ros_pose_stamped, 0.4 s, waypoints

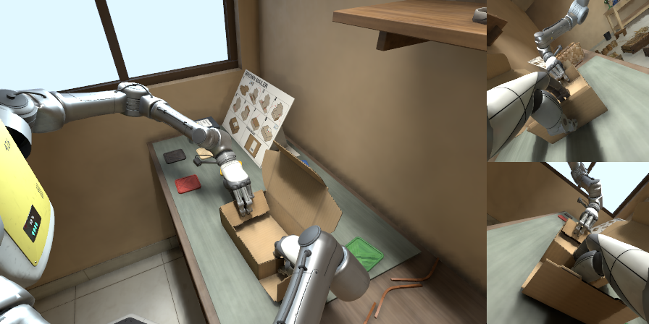R 601 -180 36, -7 27 -96, -4 96 27, 0, tips 18 48 133, 18 60 135, 7 48 67, -11 47 60. L 590 50 58, 4 -34 -94, -6 94 -34, 41, tips 14 -25 134, 26 -81 136, 7 -81 136, -11 -43 70. Base. Camera 362 -557 690, 31 76 -58, 91 -42 -6
right_pose: {position: {x: 0.6014, y: -0.1800, z: 0.0362}, orientation: {x: 0.025, y: -0.990, z: -0.137, w: 0.030}}
right_gripper: {position: 0.0000}
right_thumb: {thumb_x: 0.0182, thumb_y: 0.0479, thumb_z: 0.1331}
right_index: {index_x: 0.0178, index_y: 0.0601, index_z: 0.1353}
right_middle: {middle_x: 0.0070, middle_y: 0.0483, middle_z: 0.0675}
right_ring: {ring_x: -0.0108, ring_y: 0.0467, ring_z: 0.0601}
left_pose: {position: {x: 0.5904, y: 0.0496, z: 0.0577}, orientation: {x: -0.031, y: 0.984, z: -0.172, w: 0.013}}
left_gripper: {position: 0.0406}
left_thumb: {thumb_x: 0.0143, thumb_y: -0.0246, thumb_z: 0.1340}
left_index: {index_x: 0.0259, index_y: -0.0814, index_z: 0.1356}
left_middle: {middle_x: 0.0071, middle_y: -0.0814, middle_z: 0.1357}
left_ring: {ring_x: -0.0106, ring_y: -0.0434, ring_z: 0.0696}
base: {forward: 0.0000, left: 0.0000, turn_left: 0.000}

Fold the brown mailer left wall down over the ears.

right_pose: {position: {x: 0.6010, y: -0.1804, z: 0.0339}, orientation: {x: 0.023, y: -0.989, z: -0.140, w: 0.034}}
right_gripper: {position: 0.0009}
right_thumb: {thumb_x: 0.0212, thumb_y: 0.0777, thumb_z: 0.1169}
right_index: {index_x: 0.0241, index_y: 0.0272, index_z: 0.1175}
right_middle: {middle_x: 0.0070, middle_y: 0.0483, middle_z: 0.0679}
right_ring: {ring_x: -0.0108, ring_y: 0.0461, ring_z: 0.0603}
left_pose: {position: {x: 0.5883, y: 0.0505, z: 0.0533}, orientation: {x: -0.033, y: 0.997, z: -0.067, w: 0.001}}
left_gripper: {position: 0.0328}
left_thumb: {thumb_x: 0.0155, thumb_y: -0.0323, thumb_z: 0.1347}
left_index: {index_x: 0.0259, index_y: -0.0811, index_z: 0.1354}
left_middle: {middle_x: 0.0067, middle_y: -0.0803, middle_z: 0.1355}
left_ring: {ring_x: -0.0109, ring_y: -0.0438, ring_z: 0.0712}
base: {forward: -0.0001, left: -0.0002, turn_left: -0.001}
